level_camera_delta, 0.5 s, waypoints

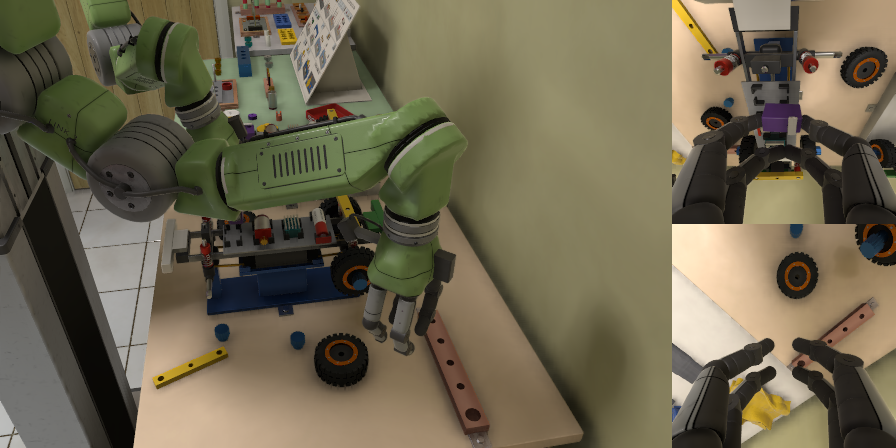R 80 509 488, 0 100 -2, 54 1 84, 19, tips 19 -18 146, 18 17 146, -18 17 146, -18 -18 147. L -145 484 746, 31 95 4, -12 0 99, 35, tips 18 23 146, 18 -28 147, -18 -3 141, -18 7 141. Base. Camera 670, 0 58 81, 100 0 0

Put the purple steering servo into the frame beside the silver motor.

R500500500502500500501t500499500i500500500m500500500r500500500 L494511481499495500485t500471487i500545478m500521488r500479488 B500499500
